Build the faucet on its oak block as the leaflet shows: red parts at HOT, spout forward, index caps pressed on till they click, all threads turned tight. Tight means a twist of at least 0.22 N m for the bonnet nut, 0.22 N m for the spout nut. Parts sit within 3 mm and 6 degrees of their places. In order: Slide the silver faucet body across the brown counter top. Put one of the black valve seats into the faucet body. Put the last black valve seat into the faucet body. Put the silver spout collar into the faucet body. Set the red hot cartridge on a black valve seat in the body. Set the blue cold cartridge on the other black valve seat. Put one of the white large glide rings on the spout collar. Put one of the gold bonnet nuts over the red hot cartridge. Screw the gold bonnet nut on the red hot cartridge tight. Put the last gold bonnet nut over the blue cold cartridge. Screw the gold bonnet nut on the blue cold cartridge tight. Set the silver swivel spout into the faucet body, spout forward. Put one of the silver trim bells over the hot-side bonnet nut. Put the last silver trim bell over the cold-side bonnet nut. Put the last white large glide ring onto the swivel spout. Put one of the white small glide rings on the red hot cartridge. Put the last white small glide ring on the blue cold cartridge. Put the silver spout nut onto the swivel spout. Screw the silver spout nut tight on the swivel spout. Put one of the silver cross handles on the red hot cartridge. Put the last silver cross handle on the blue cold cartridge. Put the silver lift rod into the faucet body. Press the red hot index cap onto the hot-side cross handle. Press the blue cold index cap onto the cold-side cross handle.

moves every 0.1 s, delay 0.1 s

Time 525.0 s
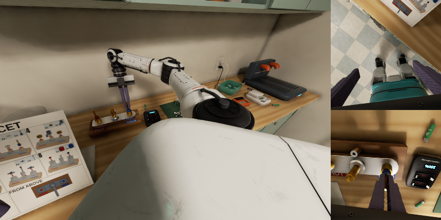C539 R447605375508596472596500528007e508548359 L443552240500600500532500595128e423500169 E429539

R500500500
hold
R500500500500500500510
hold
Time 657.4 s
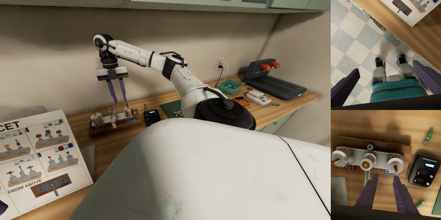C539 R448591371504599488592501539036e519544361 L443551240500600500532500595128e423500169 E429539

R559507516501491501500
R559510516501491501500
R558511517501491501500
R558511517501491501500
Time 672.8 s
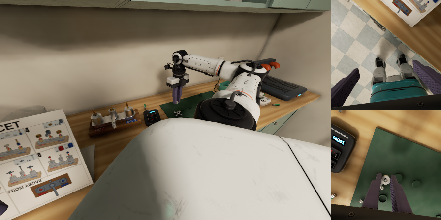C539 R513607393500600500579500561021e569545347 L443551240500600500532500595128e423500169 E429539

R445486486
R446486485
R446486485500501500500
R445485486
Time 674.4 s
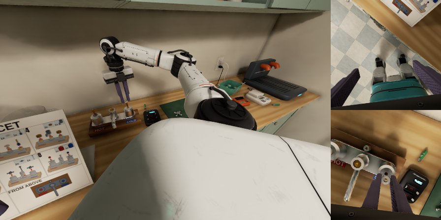C539 R446594375500600500580500559021e518542361 L443552240500600500532500595128e423500169 E429539

R502507499
R501507499
R500506500
hold
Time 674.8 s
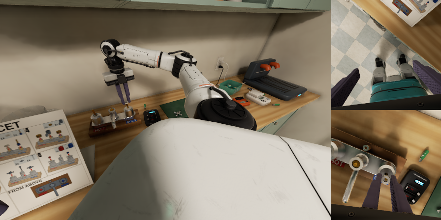C539 R446596375500600500580500559021e519542361 L443552240500600500532500595128e423500169 E429539

R501502500
hold
R500500500
R500502500
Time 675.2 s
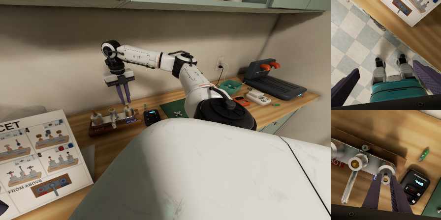C539 R447597375500600500580500559021e519542361 L443552240500600500532500595128e423500169 E429539

R500510500
R500519500
R500519500
R500514500
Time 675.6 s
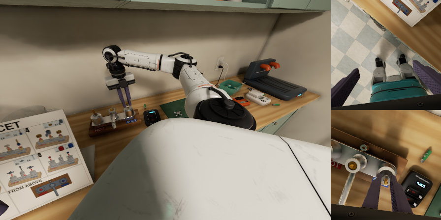C539 R447603375500600500580500559021e520544361 L443552240500600500532500595128e423500169 E429539

R500507500
hold
hold
R500501500500500499511
hold
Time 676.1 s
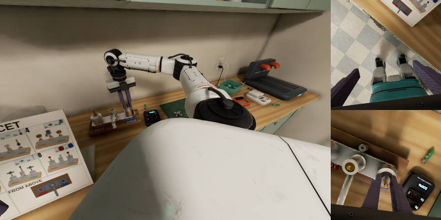C539 R447605375500600500580500559021e520544361 L443552240500600500532500595128e423500169 E429539

hold
hold
R500498500
R500488500
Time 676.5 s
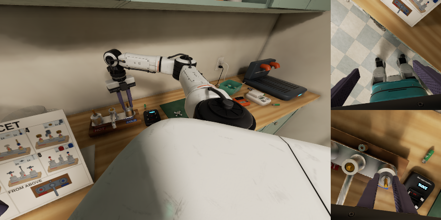C539 R447605375501600500580499559032e519544361 L443552240500600500532500595128e423500169 E429539

R500476500
R501466499500499500500
R504462498500497500500
R517470494499488501500
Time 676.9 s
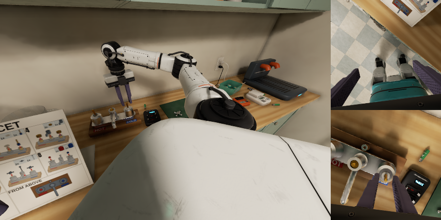C539 R447596375500600500580500560032e519542361 L443552240500600500532500595128e423500169 E429539

R532483490497478501518
R544502488496472502500
R549518486496468502500
R552524487496467502500
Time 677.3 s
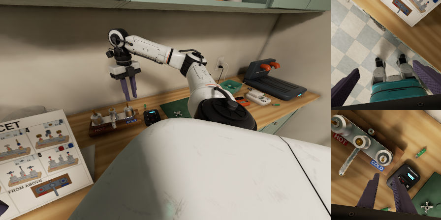C539 R459588371498600497560503580032e531542361 L443552240500600500532500595128e423500169 E429539

R553522490496467503500
R555520493496467504500e555507481 Le500501500
R556518494496467504500
R555517496496467504500
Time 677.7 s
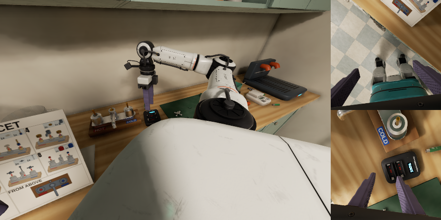C539 R483598367496600491513509599050e556545354 L443552240500600500532500595128e423500169 E429539

R556516497496468505500
R556514498497468506500e540506468
R557513499497467506500e536508467
R557513499497467506500e531509467
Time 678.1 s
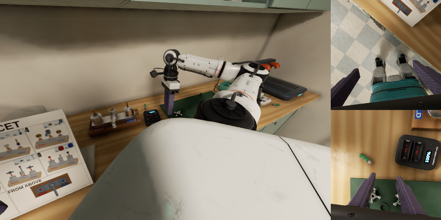C539 R507604365494599484464513592050e577547341 L443551240500600500532500595128e423500169 E429539

R556513499498468507500e527496468
R557513499498468507500
R556512499498469508500e518493473
R552512500498471508500e514491476
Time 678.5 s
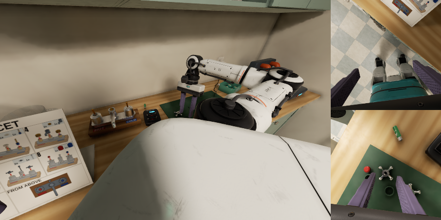C539 R535610365492597476420508559050e592546323 L443551240500600500532500595128e423500169 E429539

R547513500499474507500e510495482
R532515499500482505500e506502488
R517515500500490502500e502505495
R506509500500495500500
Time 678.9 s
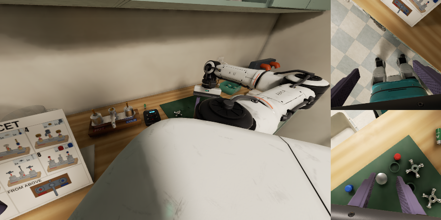C539 R552616364490596472405500532050e594546318 L443551240500600500532500595128e423500169 E429539

R501503500
hold
hold
R500507499
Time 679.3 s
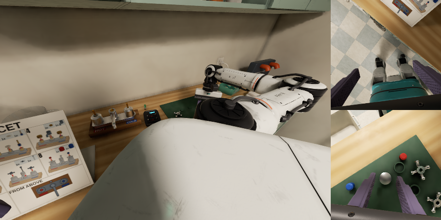C539 R554619364491596472404500528050e595548318 L443553240500600500532500595128e423500169 E429539

R500515497
R499516498
R499512499501501500500
R500506500
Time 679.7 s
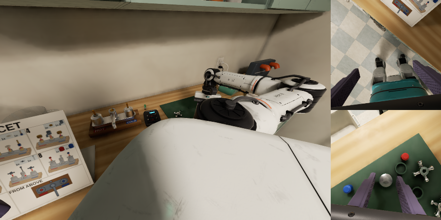C539 R553624364492596472404500528050e594549318 L443552240500600500532500595128e423500169 E429539

R500502500
hold
R500500500500500500460
R500500500500500500460
R500500500500500500460
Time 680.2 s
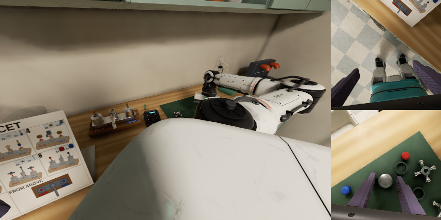C539 R553626364492596473404500529050e595549317 L443552240500600500532500595128e423500169 E429539

hold
R500500500500500500465
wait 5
R497489500
R492478500500499500500e499495503
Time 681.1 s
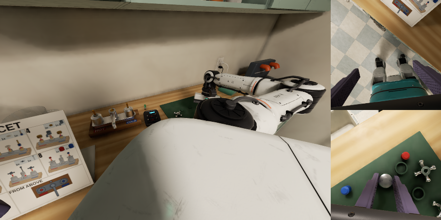C539 R553626364492596473404500529035e595549317 L443552240500600500532500595128e423500169 E429539

R476474499500497500500e496496509
R461476498500496500500e490497519
R449483497499496500500e484497528
R444489497499495500500e480498532
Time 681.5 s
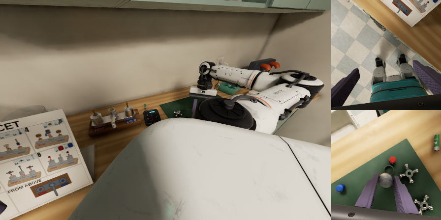C539 R543615363493596473403500525035e593546321 L443551240500600500532500595128e423500169 E429539

R442492497500495500500e475502534
R442492497501495501500
R442492497500495501500
R443492497500495501500
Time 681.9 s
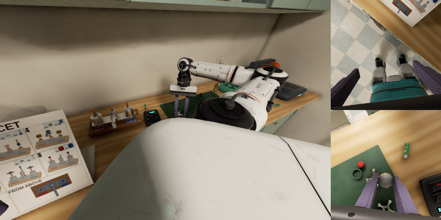C539 R518611362495596472402500518035e582546336 L443552240500600500532500595128e423500169 E429539

R442491498500495501500
R442491499500495501500
R442491499500495501500
R443490499501495500500
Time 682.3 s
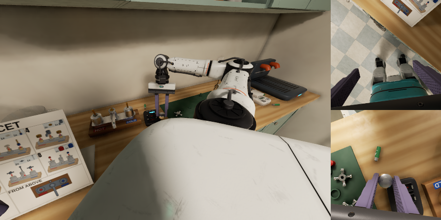C539 R493607361498596471400500510035e563545351 L443552240500600500532500595128e423500169 E429539

R443489500501495500500
R443489501500495501500
R443488503500495501500
R443487505501495501500e442494505 Le500501500
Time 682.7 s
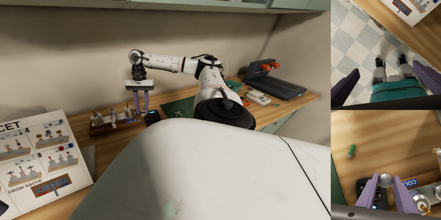C539 R467603361500596471400501502035e539544360 L443552240500600500532500595128e423500169 E429539

R444485506501495501500
R445483508501495501500
R448485509501495501500
R454488509501496501500
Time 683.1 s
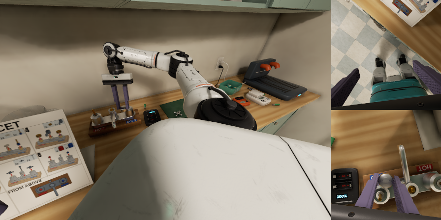C539 R442596363502596471400500494035e512541360 L443551240500600500532500595128e423500169 E429539

R468497507501497501500
R481506504
R493507503
hold
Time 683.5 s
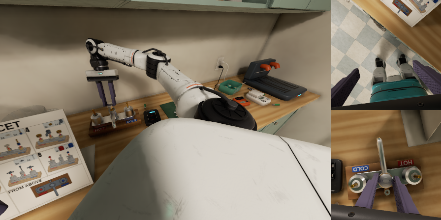C539 R427595366503596472401500489035e493540354 L443551240500600500532500595128e423500169 E429539

R500500501500500500500
hold
hold
R501505500
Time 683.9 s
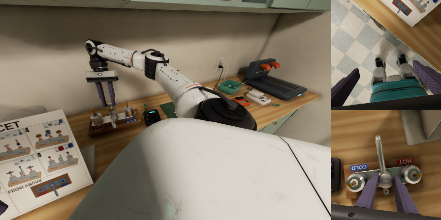C539 R427595366503596472401500489035e493540354 L443551240500600500532500595128e423500169 E429539

R501510500
R501508500
hold
hold
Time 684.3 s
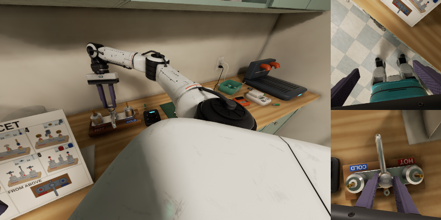C539 R427598366503596472401500489035e493541354 L443551240500600500532500595128e423500169 E429539

hold
R500502500
R500504500
hold
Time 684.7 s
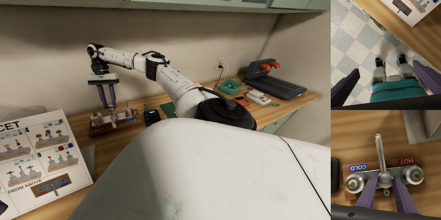C539 R427599366503596472401500489035e493541354 L443551240500600500532500595128e423500169 E429539

hold
R500502500500500500513
hold
hold
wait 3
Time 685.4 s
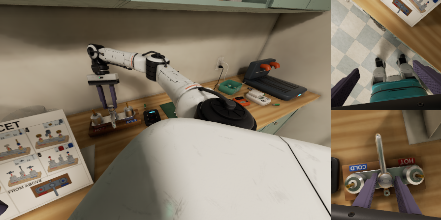C539 R427599366503596472401500489048e493541354 L443552240500600500532500595128e423500169 E429539

R500500500503494501500
R500500501508483504500
R500501501511476507500
R500501501512474507500
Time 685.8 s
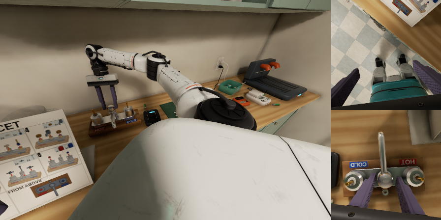C539 R427599366503598480404497472048e497541356 L443551240500600500532500595128e423500169 E429539

R500501502512474505500
R500500502512475503500
R499500501509482501500
R500500500504492500500
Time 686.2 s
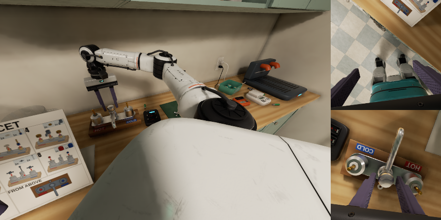C539 R427600367500600497419498441048e501541357 L443551240500600500532500595128e423500169 E429539

hold
hold
hold
R500500500500485500496
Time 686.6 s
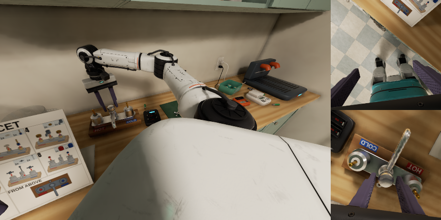C539 R427600367500600500424501435048e501541357 L443551240500600500532500595128e423500169 E429539

R500500500500469500500e501497500
R500500500500463500500
R500500500500466500500
R500500500500479500460
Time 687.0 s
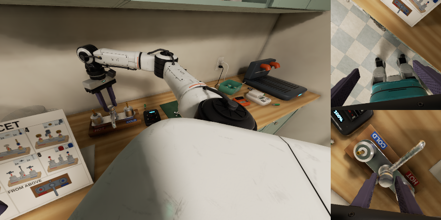C539 R427600367500600501464501407044e501540357 L443551240500600500532500595128e423500169 E429539

R500500500500493500460
R500500500500499500490
R500500500500500500490
R500500500500500500490
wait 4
R500500500500523500500
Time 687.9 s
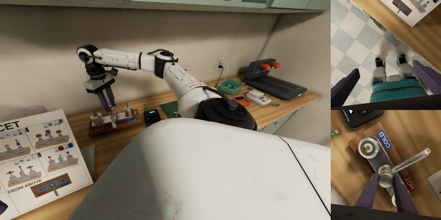C539 R427600367500600501470501405035e501540357 L443551240500600500532500595128e423500169 E429539

R500500500500546500500
R500500500500554500500
R500500500500554500500
R500500500500554501500e501496500
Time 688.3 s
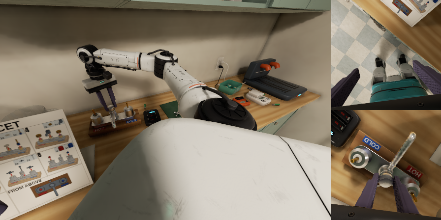C539 R427600367500600500425501434035e501540357 L443551240500600500532500595128e423500169 E429539

R500500500500554501500
R500500500500555500500
R500500500500555501500
R500500500501554501500
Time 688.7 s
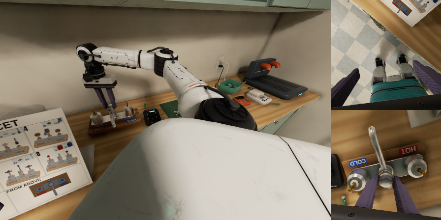C539 R427598367500600500402500521035e501538357 L443550240500600500532500595128e423499169 E429539

R500500500501554500500
R500500500500554500500
R500500500500554501500
R500500500501555501500
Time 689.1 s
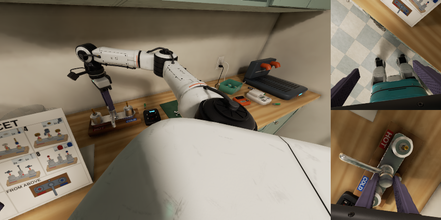C539 R427598367501600500441500580035e501539357 L443550240500600500532500595128e423499169 E429539

R500500500501555501500
R500499500501554500500e501497500
R500499500501554500500
R500499500501554500500
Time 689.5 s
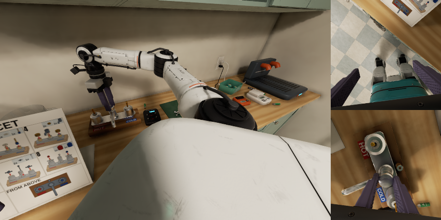C539 R427599367500600500519500598035e501539357 L443551240500600500532500595128e423500169 E429539

R500499500501554500500
R500499500501555500500
R500499500501555500500
R500499500501554500500e500497500
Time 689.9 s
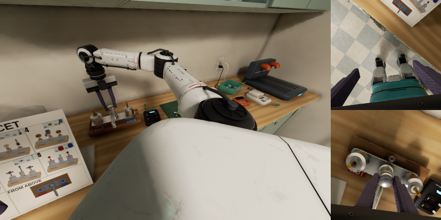C539 R427600367500600500585500552035e501540357 L443551240500600500532500595128e423500169 E429539

R500499500500554500500
R500499499500554500500
R500499499500554500500
R500499499500554500500
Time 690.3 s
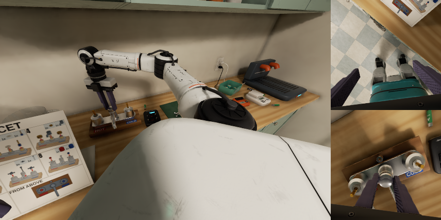C539 R427601367500600500593500463035e501541357 L443553240500600500532500595128e423500169 E429539

R500499500500555500500
R500499500500555500500e500495499
R500499500501551500510
R500499500501531500500
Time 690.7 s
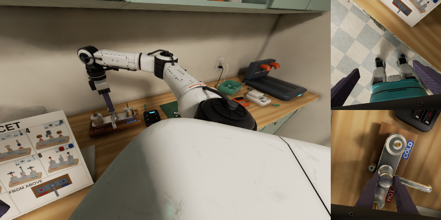C539 R427599367500600500536500407035e501538357 L443551240500600500532500595128e423500169 E429539

R500499500500511500500
hold
hold
R500501500
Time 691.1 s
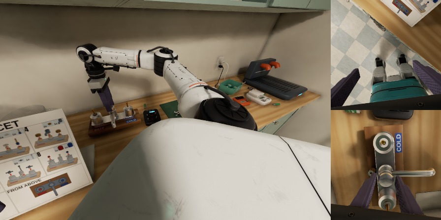C539 R427599367501600500517500402045e501538357 L443551240500600500532500595128e423500169 E429539

hold
hold
R500500500500477500500
R500500500500454500500
R500500500500446500500
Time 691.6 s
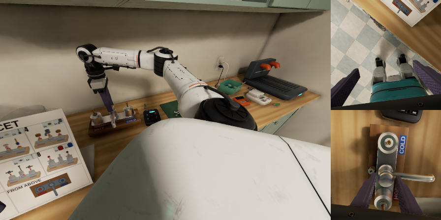C539 R427599367501600500541500409045e501538357 L443551240500600500532500595128e423500169 E429539

R500500500500445500500
R500500500500445500500
R500500500500446500500
R500500500500446500500
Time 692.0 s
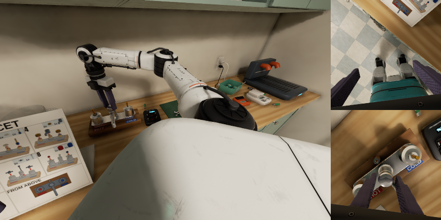C539 R427599367500600500595500469045e501539357 L443551240500600500532500595128e423500169 E429539

R500500500500446500500
R500500500500446500500e501496500
R500500500500446500500
R500499500500446500500
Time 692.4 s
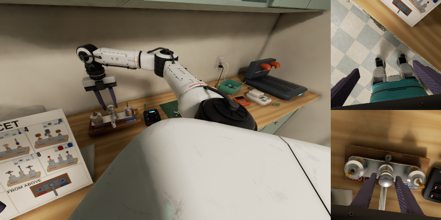C539 R427599367500600501582500557045e501538357 L443551240500600500532500595128e423500169 E429539

R500500500500446499500
R500500500500445499500
R500500500500445500500
R500500500500446500500
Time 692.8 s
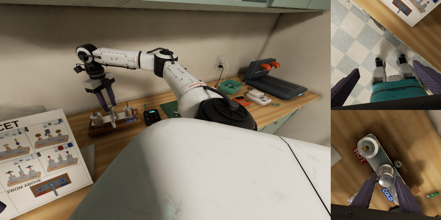C539 R427599367501600501523499597045e501539357 L443551240500600500532500595128e423500169 E429539

R500500500500446500500
R499500500499446500500
R500500501500446499500e499499500
R500500500500446499500
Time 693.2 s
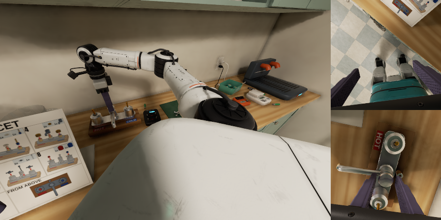C539 R427599367500600500444500583045e501540357 L443551240500600500532500595128e423500169 E429539

R500500499500446500500
R500501500500446500500
R500500501500445500500
R500500500500445499500e499496499
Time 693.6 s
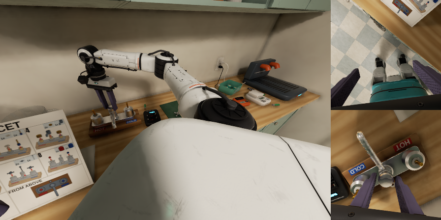C539 R427600367500600501400500504045e501541357 L443552240500600500532500595128e423500169 E429539

R500500500500446499500
R500499500500446499500
R500500500500446499500
R500500500500446500500
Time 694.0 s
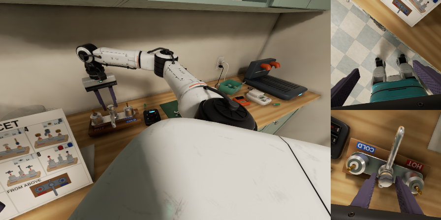C539 R427599367500600501422501437045e501539357 L443551240500600500532500595128e423500169 E429539

R500500500499450500460
R500500500500469500460
R500500500500489500460
R500500500
